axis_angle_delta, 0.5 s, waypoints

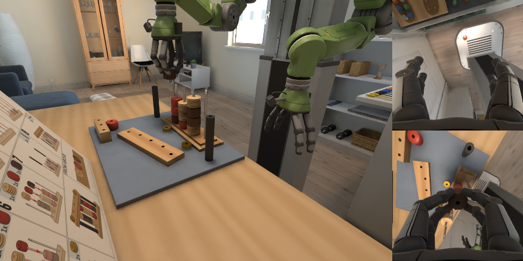R 383 -102 987, 0 -1 -100, -90 -43 0, 11, tips 19 -13 145, 18 15 145, -18 20 147, -18 -19 147. L 141 196 808, 0 0 -100, -26 -97 0, 126, tips 18 74 147, 18 -74 147, -18 -74 147, -18 74 147. Base. Camera 665 528 1095, -47 -77 -43, -85 52 0

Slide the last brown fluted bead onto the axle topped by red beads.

right position: -1.4 2.4 -0.1; rotation: 0.03 0.01 -1.00 12.3; gripper: 0.0; thumb: -0.1 0.4 -0.1; index: 0.0 -0.8 -0.3; middle: 0.0 -1.2 -0.5; ring: 0.0 1.4 -0.5
left position: 0.1 0.1 0.0
base: 0.0 0.0 0.0
